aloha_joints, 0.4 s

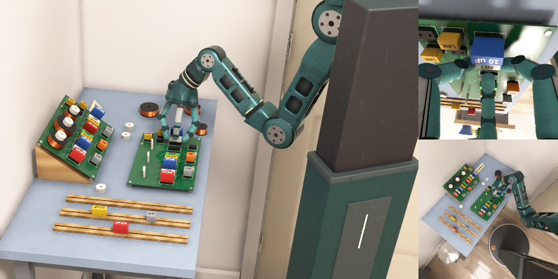R joints -39 10 117 16 -91 -164, 317 299 44, -30 23 -93, -79 -61 11, 22, tips 0 -28 152, 22 13 151, -4 3 144. Torso joints 678. Base. Camera -1089 795 949, 79 -33 -52, -35 -93 7
[-0.680, 0.178, 2.051, 0.271, -1.596, -2.869, 0.15, 0.000, -0.028, 0.152, 0.022, 0.013, 0.151, -0.004, 0.003, 0.144, 0.678, 0.000, 0.000, 0.000]

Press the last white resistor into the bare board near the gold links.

[-0.683, 0.157, 1.999, 0.269, -1.532, -2.883, 0.05, 0.000, 0.002, 0.136, -0.013, -0.008, 0.128, 0.009, -0.005, 0.133, 0.677, 0.000, 0.000, 0.000]
